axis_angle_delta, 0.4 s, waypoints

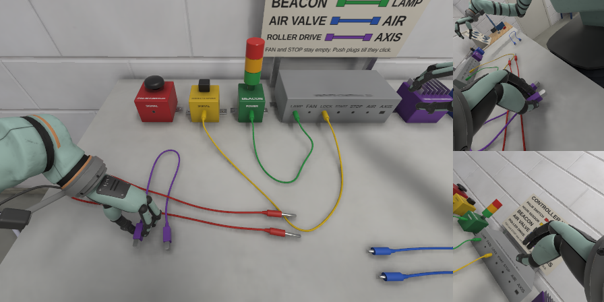R 539 -354 185, 58 28 -76, 69 33 64, 22, tips 13 22 105, 18 56 105, 4 56 105. L 352 154 37, -22 -1 -98, -6 100 0, 8, tips 12 -28 104, 19 -48 105, 3 -49 104. Base. Head 0 34. Camera 210 0 409, 66 0 -75, 0 -100 0

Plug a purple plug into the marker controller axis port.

right position: -0.1 0.0 0.0; rotation: 0.37 0.49 0.79 0.1; thumb: 0.1 0.0 0.0; index: 0.0 0.0 0.0; middle: -0.1 0.0 0.0
left position: 2.5 -0.5 3.0; rotation: 0.44 0.05 0.90 21.8; gripper: 0.0; thumb: 0.2 -1.0 -0.3; index: -0.1 0.7 -0.3; middle: 0.0 0.4 -0.2
base: 0.0 0.0 0.0
head: 0.0 -0.1
